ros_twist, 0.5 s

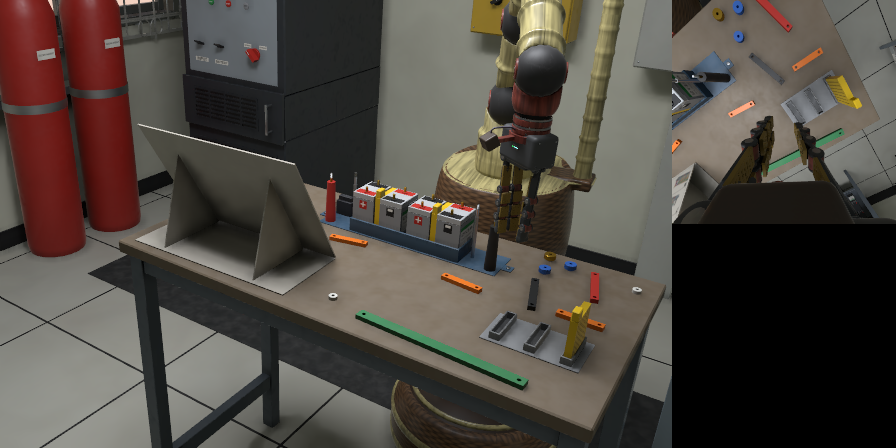R 651 174 194, 0 -2 -100, 61 79 -1, 33. Base. Camera 1799 413 713, -80 -42 -42, -47 88 2

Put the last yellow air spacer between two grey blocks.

twist: {linear: {x: 0.132, y: 0.234, z: -0.018}, angular: {x: -0.01, y: 0.01, z: 0.99}}
gripper: {position: 0.033}
cmd_vel: {linear: {x: 0.000, y: 0.000}, angular: {z: 0.000}}
